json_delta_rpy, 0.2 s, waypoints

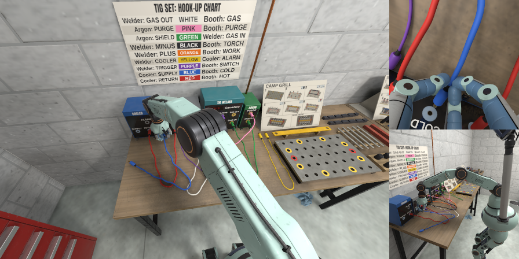R 603 307 66, 10 -1 -100, 3 100 0, 2, tips 0 -15 147, 4 3 147, -6 4 143. Base. Head -8 46. Camera 52 199 685, 69 -10 -72, -14 -99 0

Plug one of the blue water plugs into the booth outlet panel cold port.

{"arm": {"position": {"x": 2.2, "y": -0.3, "z": 2.0}, "rotation": {"roll": -0.1, "pitch": -1.0, "yaw": -0.5}, "grip": 0.00, "thumb": {"thumb_x": 0.0, "thumb_y": 12.5, "thumb_z": -6.3}, "index": {"index_x": -17.2, "index_y": -11.1, "index_z": -12.3}, "middle": {"middle_x": 8.4, "middle_y": -5.3, "middle_z": -5.2}}}
